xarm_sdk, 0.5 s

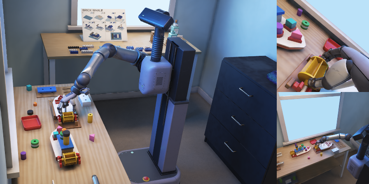R 610 170 77, -1 25 -97, 100 1 0, 49, tips 13 8 105, 20 70 105, 5 70 105, -9 36 47. Base. Camera 876 1737 1063, -35 -82 -46, -94 34 11
arm.set_servo_cartesian([610.2, 169.9, 77.0, -179.8, -14.7, 90.7])
arm.set_gripper_position(517)
arm.move_thumb(13.1, 8.2, 104.5)
arm.move_index(19.6, 70.0, 105.2)
arm.move_middle(5.2, 69.8, 105.1)
arm.move_ring(-8.7, 35.6, 46.9)
base.move(0.0, 0.0, 0.0)

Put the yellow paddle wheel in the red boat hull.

arm.set_servo_cartesian([610.8, 170.6, 74.7, -179.9, -14.7, 90.7])
arm.set_gripper_position(617)
arm.move_thumb(12.9, 2.3, 104.6)
arm.move_index(19.8, 75.3, 105.3)
arm.move_middle(5.2, 75.3, 105.3)
arm.move_ring(-8.7, 35.2, 47.2)
base.move(0.0, -0.1, 0.0)
